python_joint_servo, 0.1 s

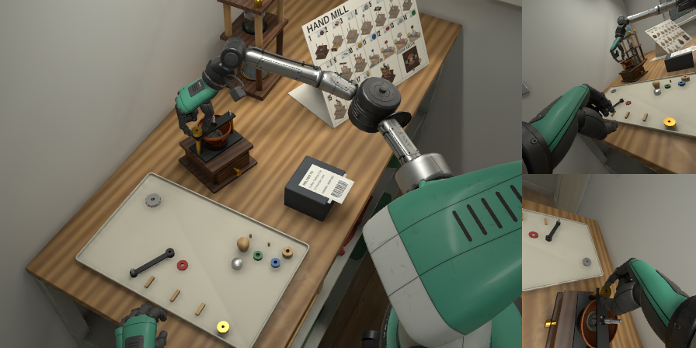R joints 116 58 -90 62 109 -70 -28, 647 -389 1018, 1 0 -100, 85 53 1, 10, tips 14 28 125, 17 63 125, 6 43 70, -9 40 63, -22 39 56. L joints 66 47 -43 94 114 -57 -36, 565 85 968, 1 -55 -83, -41 76 -51, 16, tips 15 -32 124, 21 -62 125, 4 -62 125, -13 -63 122, -28 -65 109. Torso joints 180. Base. Camera 256 473 2004, 16 -61 -78, -97 -25 -1
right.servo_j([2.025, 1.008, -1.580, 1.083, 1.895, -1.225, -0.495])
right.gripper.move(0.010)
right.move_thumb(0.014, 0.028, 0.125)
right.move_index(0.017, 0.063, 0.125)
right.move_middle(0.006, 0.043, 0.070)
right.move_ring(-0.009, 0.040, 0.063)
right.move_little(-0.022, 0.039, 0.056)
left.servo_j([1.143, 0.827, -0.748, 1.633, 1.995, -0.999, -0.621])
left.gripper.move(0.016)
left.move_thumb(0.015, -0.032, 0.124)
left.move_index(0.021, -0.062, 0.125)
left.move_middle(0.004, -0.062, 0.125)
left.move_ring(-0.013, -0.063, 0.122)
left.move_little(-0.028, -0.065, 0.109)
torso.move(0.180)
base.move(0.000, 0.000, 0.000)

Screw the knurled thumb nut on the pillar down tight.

right.servo_j([2.027, 1.009, -1.580, 1.086, 1.893, -1.226, -0.493])
right.gripper.move(0.000)
right.move_thumb(0.017, 0.027, 0.125)
right.move_index(0.015, 0.065, 0.125)
right.move_ring(-0.010, 0.040, 0.062)
left.servo_j([1.143, 0.828, -0.748, 1.635, 1.995, -0.998, -0.621])
left.move_thumb(0.015, -0.031, 0.124)
left.move_middle(0.004, -0.063, 0.125)
left.move_little(-0.028, -0.064, 0.109)
